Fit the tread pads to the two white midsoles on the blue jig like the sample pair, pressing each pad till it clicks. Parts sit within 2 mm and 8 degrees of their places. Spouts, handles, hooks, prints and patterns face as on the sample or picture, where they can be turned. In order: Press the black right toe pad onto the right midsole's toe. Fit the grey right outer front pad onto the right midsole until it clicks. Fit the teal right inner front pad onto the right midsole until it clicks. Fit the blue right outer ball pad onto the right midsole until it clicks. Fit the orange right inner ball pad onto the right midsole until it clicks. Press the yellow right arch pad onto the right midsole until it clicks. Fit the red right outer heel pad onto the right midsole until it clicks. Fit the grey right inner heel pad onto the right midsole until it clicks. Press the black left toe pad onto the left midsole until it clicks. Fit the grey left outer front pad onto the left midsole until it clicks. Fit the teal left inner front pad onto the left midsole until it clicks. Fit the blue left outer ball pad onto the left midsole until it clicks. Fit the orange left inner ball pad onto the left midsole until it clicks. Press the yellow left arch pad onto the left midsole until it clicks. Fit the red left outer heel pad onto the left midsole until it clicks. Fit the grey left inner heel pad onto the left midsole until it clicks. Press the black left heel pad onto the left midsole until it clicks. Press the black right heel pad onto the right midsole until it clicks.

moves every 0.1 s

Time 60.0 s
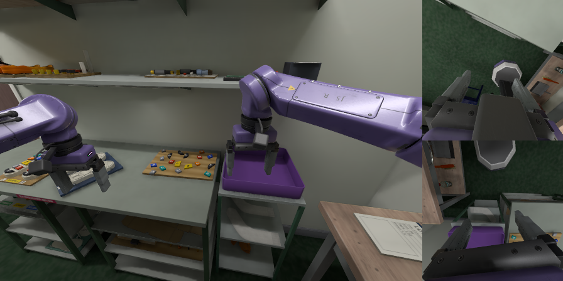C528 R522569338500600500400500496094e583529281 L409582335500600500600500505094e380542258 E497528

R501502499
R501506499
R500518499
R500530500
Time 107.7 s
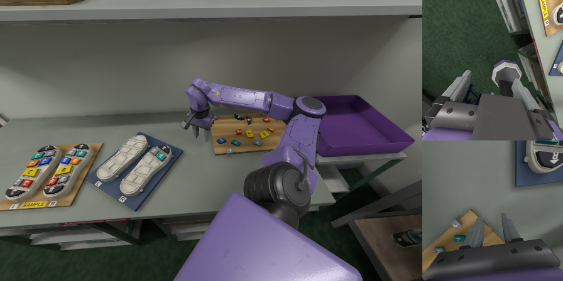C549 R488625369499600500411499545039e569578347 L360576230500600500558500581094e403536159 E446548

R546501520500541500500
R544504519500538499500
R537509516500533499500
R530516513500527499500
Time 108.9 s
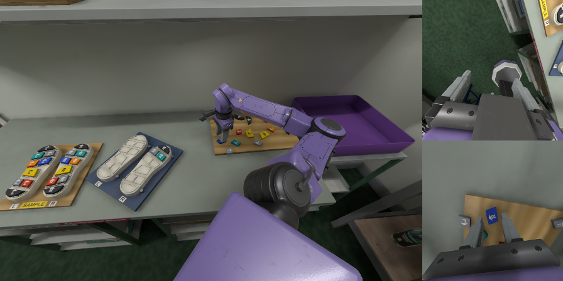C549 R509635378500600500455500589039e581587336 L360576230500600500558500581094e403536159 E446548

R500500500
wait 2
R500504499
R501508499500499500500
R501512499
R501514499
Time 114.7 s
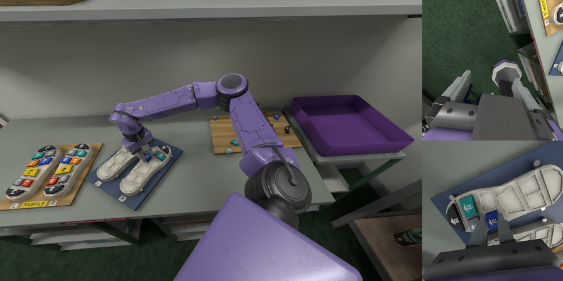C548 R429634348499600500437499422024e511564357 L360575230500600501558500581094e402536160 E446548

hold
hold
hold
R501511501
R501504501
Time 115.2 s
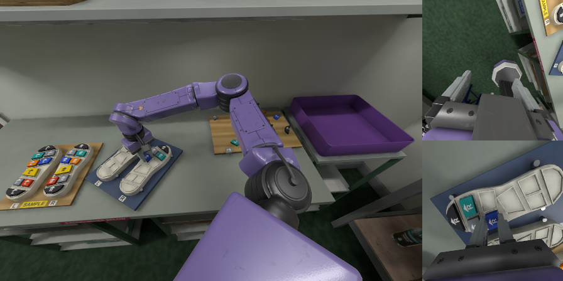C548 R429634348499600500437499422024e511564357 L360575230500600501558500581094e402536160 E446548

R501501501
R501500500500500499510
R501500500500500499506
hold
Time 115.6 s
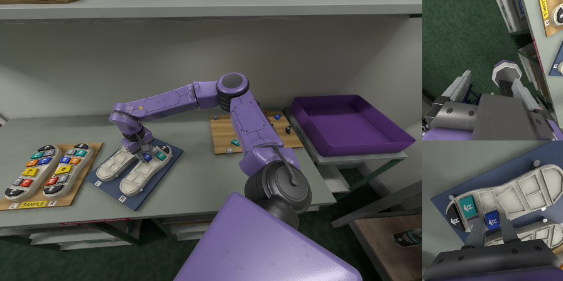C549 R430633348500600500437500422030e513563356 L360575230500600500558500581094e403535159 E446548

hold
R500499500
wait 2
R500495500
R501489500
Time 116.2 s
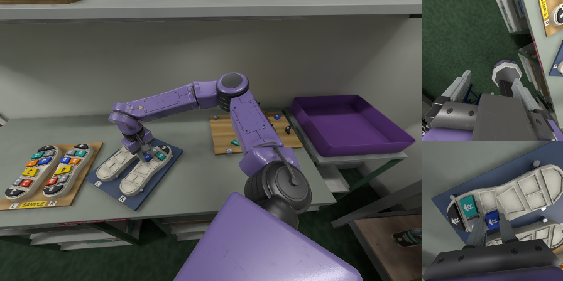C549 R430633348500600500437500422030e512563356 L360575230500600500558500581094e403535159 E446548

R504480502500503500500
R509475505500509500509
R518478511500520500500
R528486517500530500500
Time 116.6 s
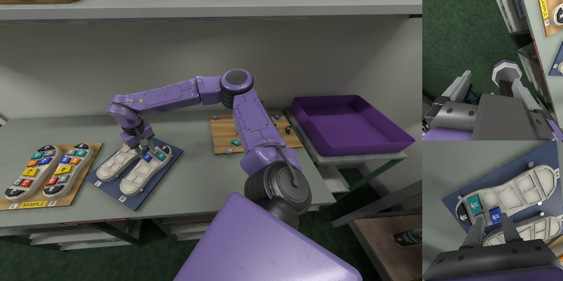C549 R433626349500600500431500428039e516560357 L360575230500600500558500581094e403535159 E446548

R537494523500539500500
R543498526500545500500
R545500527500547500500
R546500527500548500500
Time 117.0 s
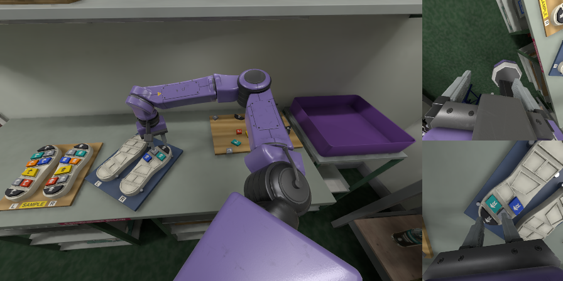C549 R445625357499600500406499466039e529562358 L360575230500600500558500581094e403535159 E446548

R545500527500548499500
R545500527500549499500
R545500527500549499500
R545500527500548500500
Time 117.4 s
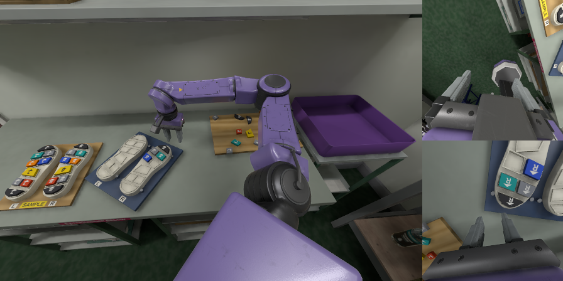C549 R458625364500600500401500513039e543565357 L360575230500600501558500581094e403535159 E446548

R546501527500548500500
R546500527500548500500
R546500527500548500500
R545500527500548499500
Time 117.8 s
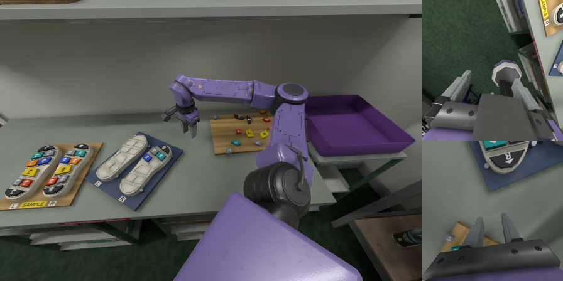C549 R475625374499600500427499568039e556570354 L360575230500600500558500581094e403535159 E446548

R545500527500548499500
R545501527500549499500
R545500527500549500500
R545500527500548500500
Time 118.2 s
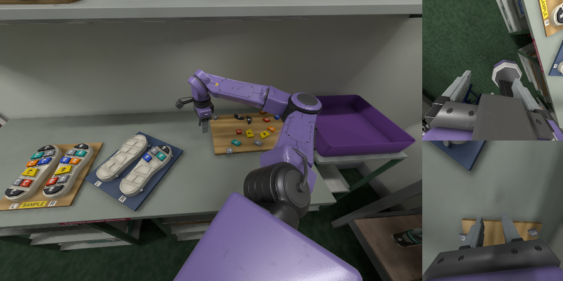C549 R489625383500600500473500596039e566576349 L360575230500600500558500581094e403535159 E446548

R546500527500548500500
R546500528500548499500e519510487
R546500528500548499500e517508487
R545500527500548499500
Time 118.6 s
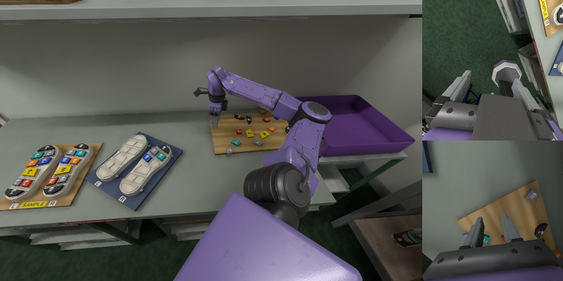C549 R504625392500600500527500596039e572580345 L360575230500600500558500581094e403535159 E446548

R545500527500548500500
R545500527500548500500
R546500527500548500500
R546500527500548499500
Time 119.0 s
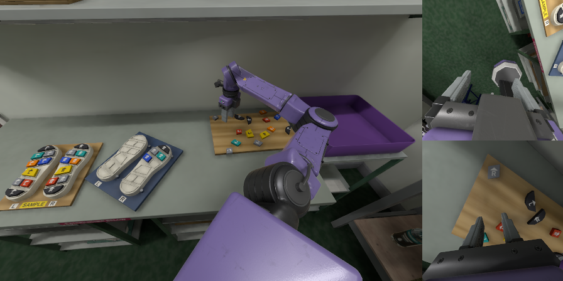C549 R517625400499600500568501574039e576583341 L360575230500600500558500581094e403536159 E446548

R545500527500548499500
R545500527500548499500
R545500527500548499500
R545500527501548499500
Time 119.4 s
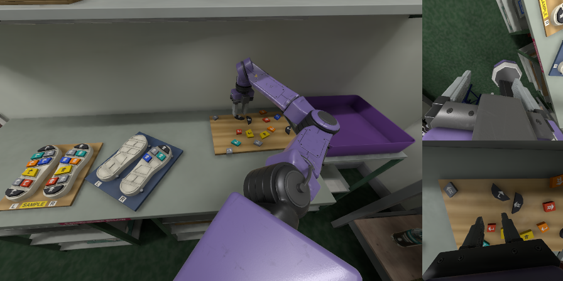C549 R533625410500600499598500521039e577584340 L360575230500600500558500581094e403536159 E446548

R545500527501548499500
R545500527501548499500
R545500527500548500500
R545500527500548500500
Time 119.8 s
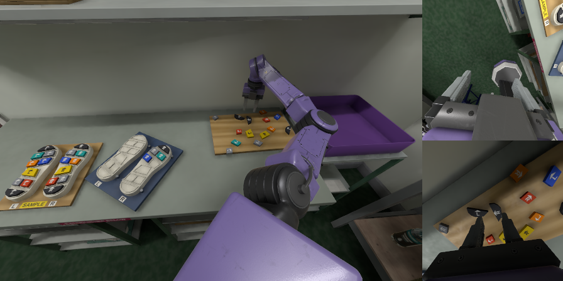C549 R548625419500600500595500467039e576584341 L360575230500600501558500581094e403536159 E446548

R545500527500548500500
R544501527501547499500
R541505525501544499500
R536510522500538499500
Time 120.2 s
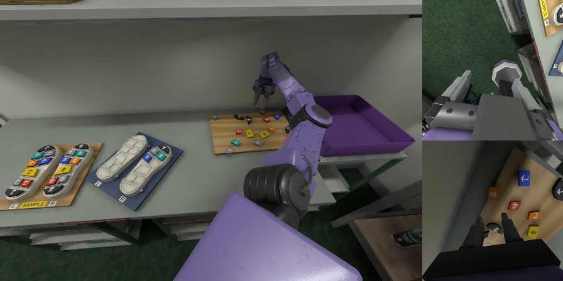C549 R562626427500600499565500424039e572581345 L360575230500600501558500581094e403536159 E446548

R527516517500529499500
R520520513501521499500
R511520508501512499500
R506517504
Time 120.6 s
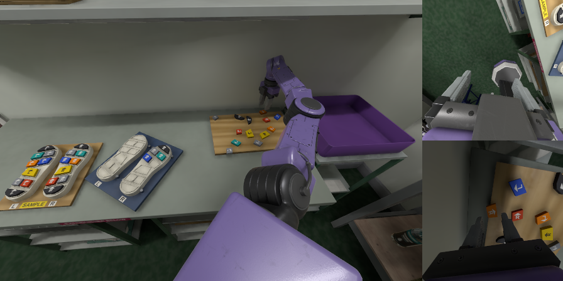C549 R570631432500600499541499409039e567577348 L360575230500600500558500581094e403536159 E446548

R502512502501502500500
R501507501
hold
hold
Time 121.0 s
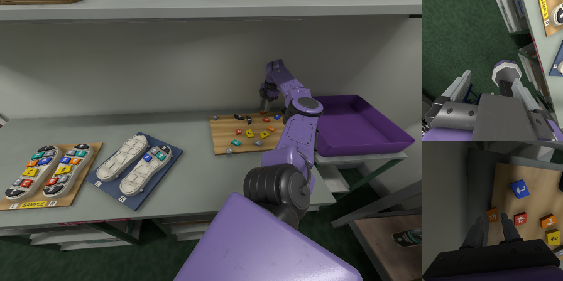C549 R571635432500600500539500408039e567578348 L360575230500600500558500581094e403536159 E446548

hold
hold
R500504500
R500507501
R501512501
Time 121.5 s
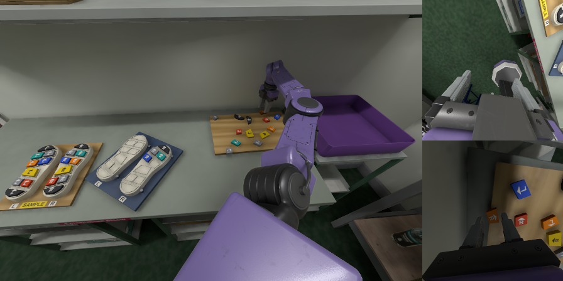C549 R571636433500600500539500408039e567578349 L360575230500600500558500581094e403536159 E446548

R501514501
R501512500
R500509500500500500491
hold
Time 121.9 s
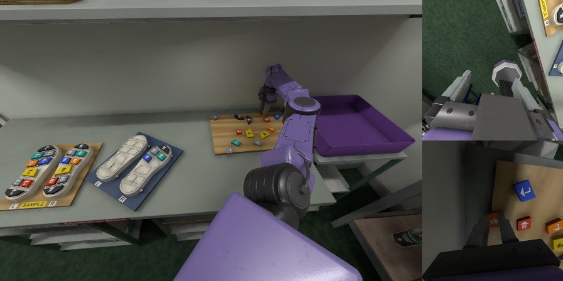C549 R571640433500600500539500408030e566578349 L360575230500600500558500581094e403536159 E446548

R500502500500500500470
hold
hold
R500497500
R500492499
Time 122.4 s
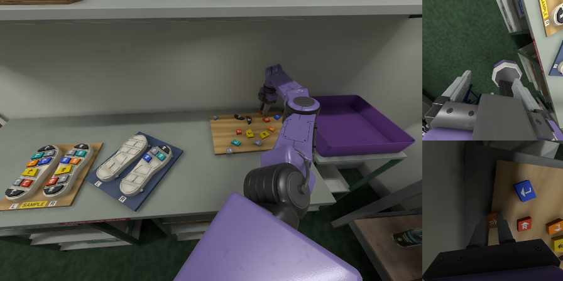C549 R571640433500600500539500408023e566577349 L360575230500600500558500581094e403536159 E446548

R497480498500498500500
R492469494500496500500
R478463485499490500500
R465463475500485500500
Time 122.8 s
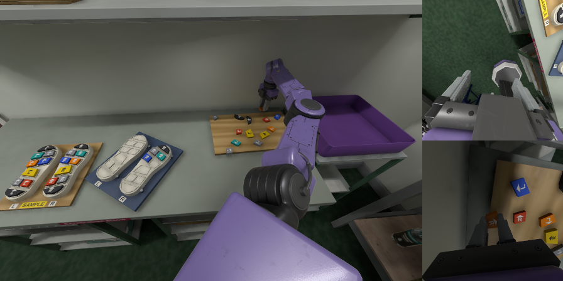C549 R568632431500600500543500410024e569579347 L360575230500600500558500581094e402536159 E446548

R450472465500478500500
R439482457500473500500
R432492452499469500500e518513483
R429497449499468500500e514508486
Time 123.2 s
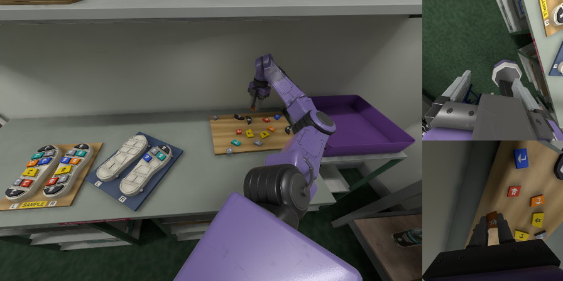C549 R551625419500600501566500424023e577586341 L360575230500600500558500581094e402535159 E446548

R428500448499467500500
R427501448499467500500
R427501448498467501500
R427502448498467501500
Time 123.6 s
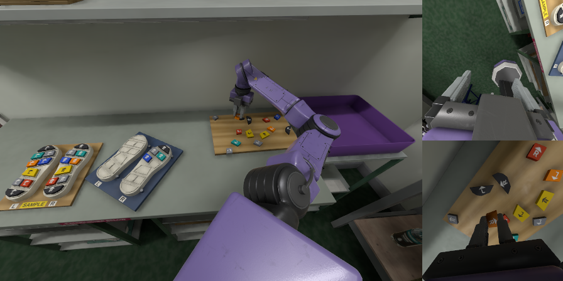C549 R528625403501600501588500453023e579587338 L360575230500600500558500581094e402536159 E446548

R427501448499467501500
R427501448499467500500
R427501448499467500500
R427501448499467500500
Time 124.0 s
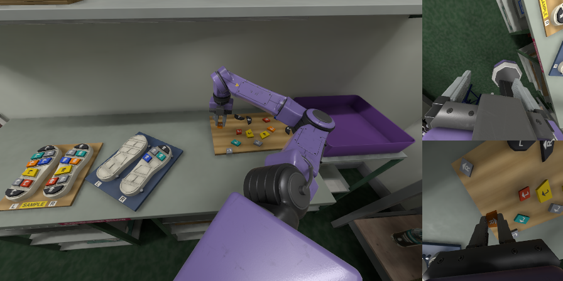C549 R505625387501600501599499487023e574583343 L360575230500600500558500581094e402536159 E446548

R428501448499467501500
R428501448499467501500
R428501448499468501500
R428501447499468501500
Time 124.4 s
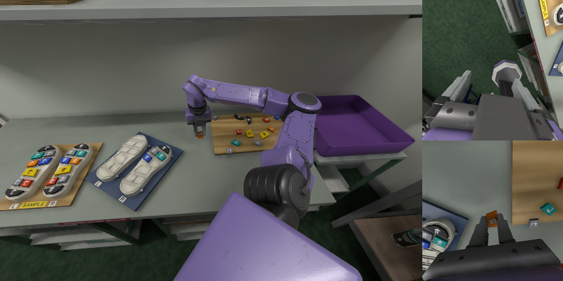C549 R481625371501600501597499523023e563573351 L360575230500600500558500581094e402536159 E446548

R428501447499468500500e439463520
R428501448498467500500e432468516
R430501449498468500500
R433502452498470501500
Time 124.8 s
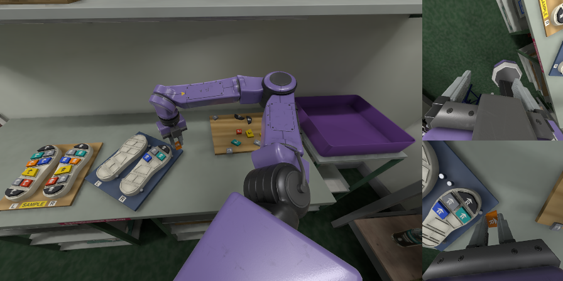C549 R459624355501600501583498556023e542561357 L360575230500600500558500581094e403535159 E446548

R442503457499474501500
R452504464499479501500
R466506474499484501500
R478508483499490501500
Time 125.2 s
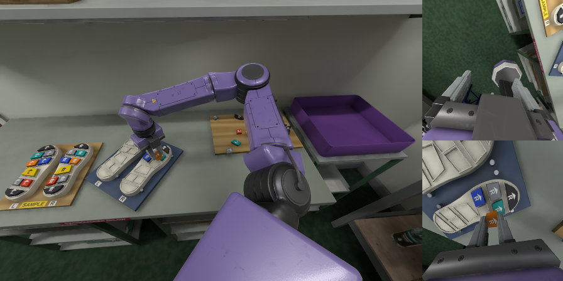C549 R443625344501600501567499574023e524557357 L360575230500600500558500581094e403535159 E446548

R488510491499494500500
R495510496
R498509499500499500500
R500507499
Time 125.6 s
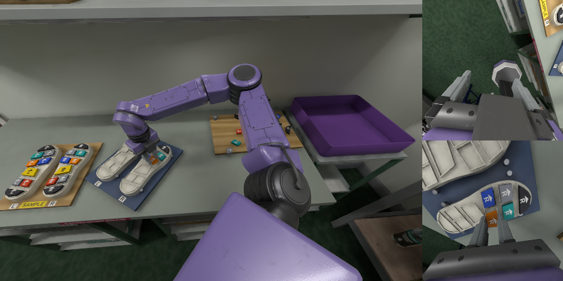C549 R439628341500600500562500579023e520557356 L360575230500600500558500581094e403535159 E446548

hold
hold
hold
hold
R499502500
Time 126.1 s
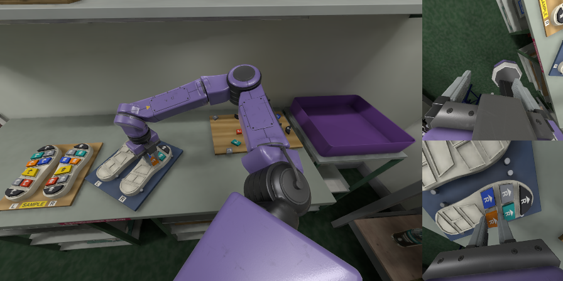C549 R439629341500600500562500579024e520558357 L360575230500600500558500581094e403535159 E446548

R499503501500501500500
R499506501
R500508500
R500510500
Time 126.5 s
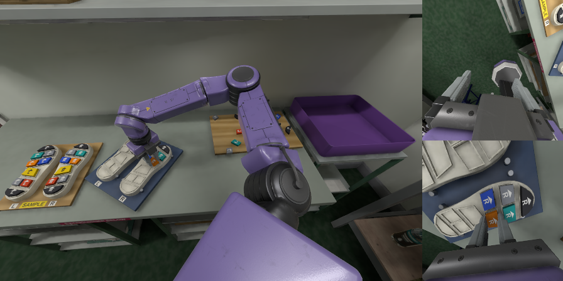C549 R439631341500600500563500578024e519558357 L360575230500600500558500581094e403535159 E446548

R500511500
R500512501
R500513501
R500516501
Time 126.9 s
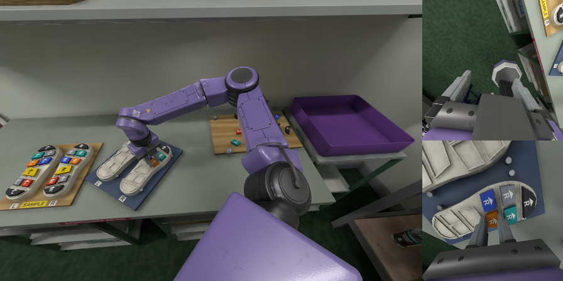C548 R438633342500600501563500578024e518559357 L360575230500600501558500581094e402536160 E446548

R500518501
hold
hold
hold
R501509501
